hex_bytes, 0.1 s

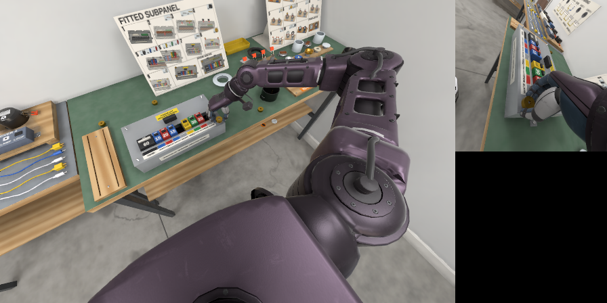R -35 453 379, 0 100 0, -100 0 -3, 24, tips 12 20 105, 18 56 105, 3 56 105, -10 57 102, -23 59 92. Base. Camera 1380, 0 88 47, 100 0 0

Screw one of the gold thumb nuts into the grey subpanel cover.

800800800800800800A918017BE8007FB8598088018538038088507FB7FF84A800800800800
